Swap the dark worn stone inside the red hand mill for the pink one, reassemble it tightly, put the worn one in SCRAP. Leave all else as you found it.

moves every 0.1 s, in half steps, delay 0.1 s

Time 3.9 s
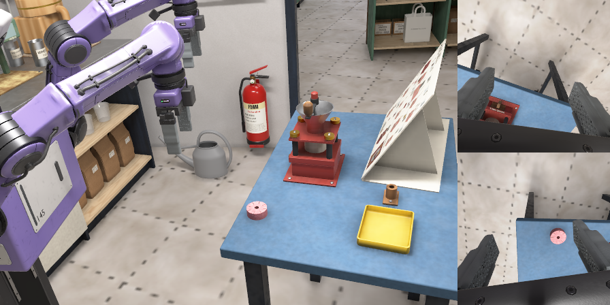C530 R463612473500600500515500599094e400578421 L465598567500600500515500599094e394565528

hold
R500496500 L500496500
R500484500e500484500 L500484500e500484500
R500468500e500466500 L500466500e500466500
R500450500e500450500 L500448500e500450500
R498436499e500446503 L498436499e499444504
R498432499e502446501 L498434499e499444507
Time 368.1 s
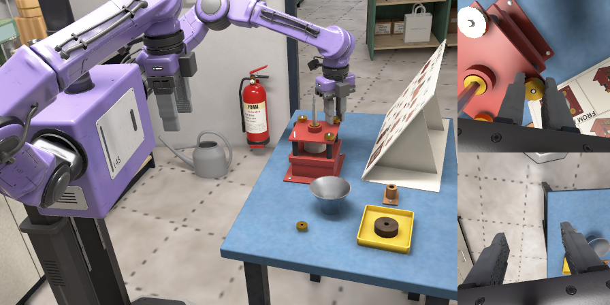C530 R469585441500600500522500598066e414553382 L560641535499600501597500525024e486564565

L500500494499638502500
L498500493499638502500e508532533
L498500493499636502500
L497500495499638502500
L497500495499638502500
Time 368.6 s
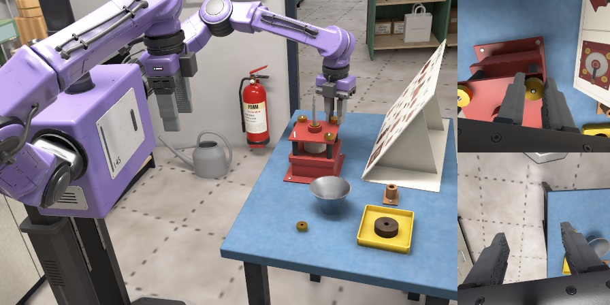C530 R469585441500600500522500597066e414553382 L560641535500600501571501429024e487569572

L497500495499638502500
L495500496499638502500
L495500496499638502500e507534522
L495500496500638500500
L497498497502630501500
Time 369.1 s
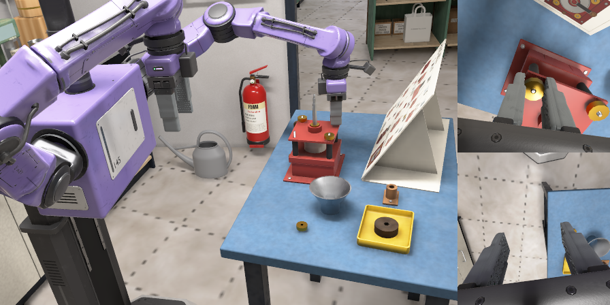C530 R469585441500600500522500597066e414553382 L561641534501600500475500403024e488575577

L496498499502590501500
L496498499502546501500
hold
hold
hold
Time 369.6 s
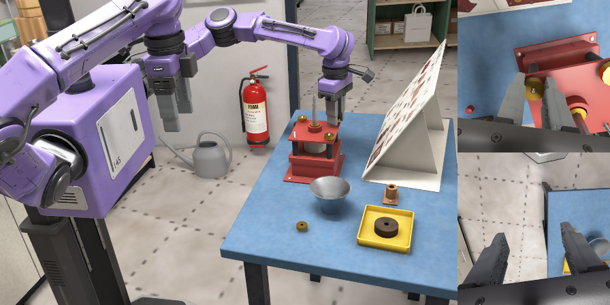C530 R469585441500600500522500597066e414553382 L560641534501600500431500427024e489579579

L497498500500500500500
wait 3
L497498500502452501512
L497500500502406501500
L497500500500372500500
L499500502500364500500
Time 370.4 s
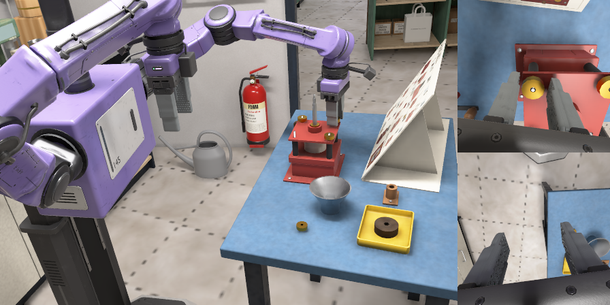C530 R469585441500600500522500598066e414553382 L560641534501600500458501409036e489577578

L500500500500364500500e493474483
L500498500500362500500
L498500499500362500500
L500500500500362500500
L500500500500364500500
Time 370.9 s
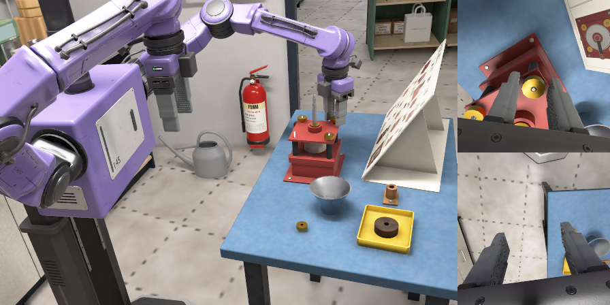C530 R469585441500600500522500598066e414553382 L560641534500600501556500417036e488571574

L500500500500364500500e495476475
L499498502500364500500
L499500502500362500500
L498500499500362500500
L498500499500364500500
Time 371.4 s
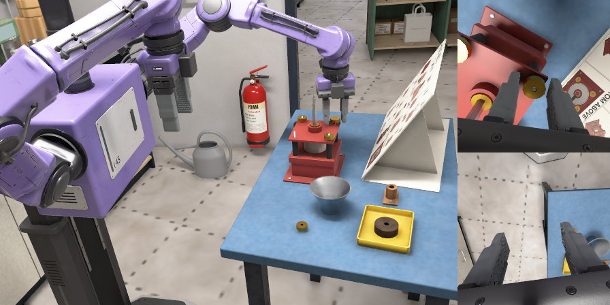C530 R469585441500600500522500597066e414553382 L560641534500600500600500506036e486565568

L500498500500364500500
L500500500500364500500
L500500500500362500500e493486465
L500500500500362500500
L500498500500362500500
